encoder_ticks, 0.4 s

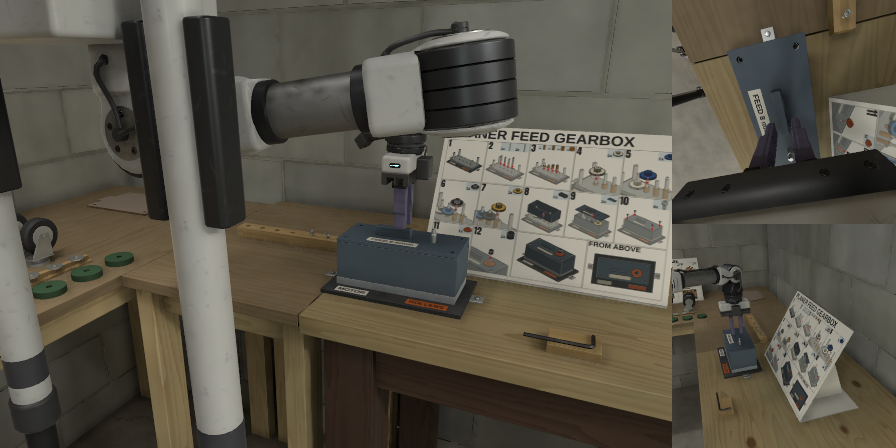R joints 92 99 -89 123 98 -86 120, 590 -199 129, 0 0 -100, 100 2 0, 21. Torso joints 640. Base. Camera -237 -459 399, 86 41 -31, 42 -91 -1
3092,3170,1030,3451,3158,1075,3415,21,640,0,0,2048

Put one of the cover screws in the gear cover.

3018,3173,1061,3446,3177,1051,3230,26,640,0,0,2048
